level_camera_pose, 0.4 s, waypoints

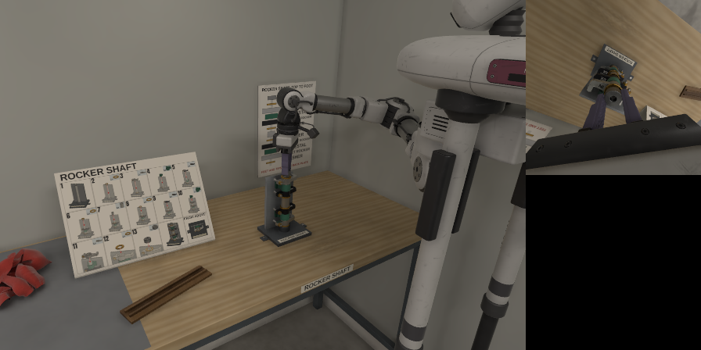R 79 419 1080, -1 100 0, -29 0 -96, 28. Base. Camera 654, 0 38 93, 100 -1 0
R520605520499600500471500404028 B500500500

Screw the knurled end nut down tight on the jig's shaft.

R520605520499600500405499468018
